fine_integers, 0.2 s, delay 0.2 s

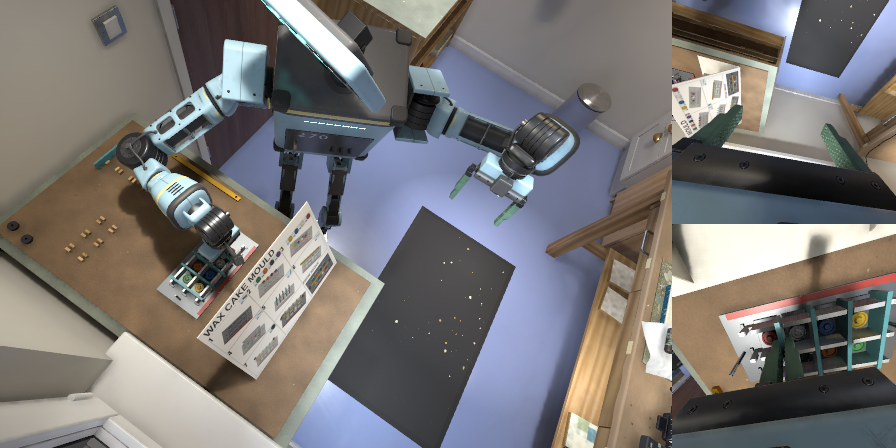R 439 -283 918, 0 1 -100, 84 -54 0, 5. L 402 325 1279, 29 -17 -94, 51 86 0, 110. Base. Camera 783 -131 1974, -40 16 -90, -1 98 18
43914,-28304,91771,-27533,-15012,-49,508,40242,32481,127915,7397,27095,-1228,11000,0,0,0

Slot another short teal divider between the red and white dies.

43922,-28318,90732,-27533,-15016,-39,8,40239,32478,127911,7399,27095,-1227,11000,-19,14,0
